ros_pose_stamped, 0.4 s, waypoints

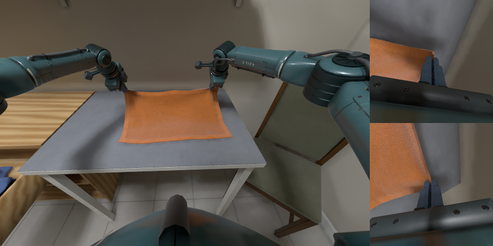R 716 -170 310, 53 -1 -85, 85 0 53, 3. L 717 261 307, 53 0 -85, 85 -1 53, 3. Base. Head -3 41. Camera 113 -4 604, 75 -4 -66, -5 -100 0
right_pose: {position: {x: 0.7156, y: -0.1705, z: 0.3100}, orientation: {x: 0.681, y: 0.678, z: 0.192, w: 0.198}}
right_gripper: {position: 0.0025}
left_pose: {position: {x: 0.7165, y: 0.2611, z: 0.3071}, orientation: {x: 0.683, y: 0.676, z: 0.195, w: 0.195}}
left_gripper: {position: 0.0025}
base: {forward: 0.0000, left: 0.0000, turn_left: 0.000}
head: {pan: -0.052, tilt: 0.722}

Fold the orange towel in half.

right_pose: {position: {x: 0.7064, y: -0.1719, z: 0.3128}, orientation: {x: 0.681, y: 0.677, z: 0.195, w: 0.198}}
right_gripper: {position: 0.0015}
left_pose: {position: {x: 0.7071, y: 0.2599, z: 0.3110}, orientation: {x: 0.683, y: 0.676, z: 0.196, w: 0.196}}
left_gripper: {position: 0.0021}
base: {forward: 0.0000, left: -0.0001, turn_left: 0.000}
